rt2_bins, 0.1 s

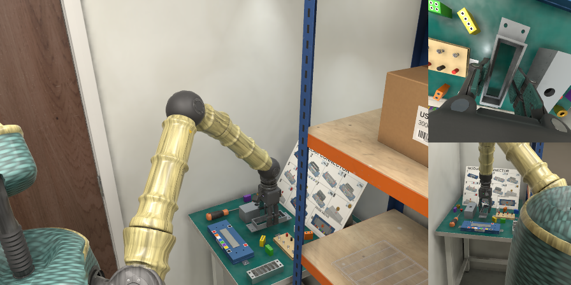R 649 -670 52, 0 0 -100, 95 30 0, 47. Camera -611 -377 1009, 90 -6 -43, -10 -99 -6

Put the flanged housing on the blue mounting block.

0 124 138 132 128 128 105 169
